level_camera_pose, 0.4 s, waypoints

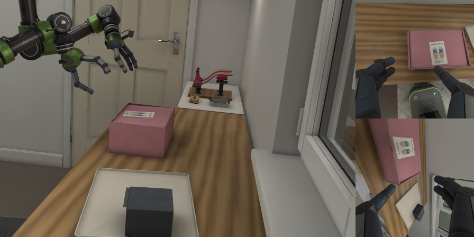R -259 310 1511, 82 57 -8, 56 -82 -6, 79, tips 0 -49 145, 12 48 146, -12 47 147. L -173 291 1721, 53 84 -14, -24 -1 -97, 81, tips 0 49 145, 12 -49 146, -12 -49 147. Base. Camera 555, 2 27 96, 100 -9 0
R435577628582557492556418494079t500500500i500500500m500500500 L457573680553584486476499403081t500500500i500500500m500500500 B500500500

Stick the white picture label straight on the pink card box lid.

R435577627582557492557418494080m500501500 L456571682555582486476500403080
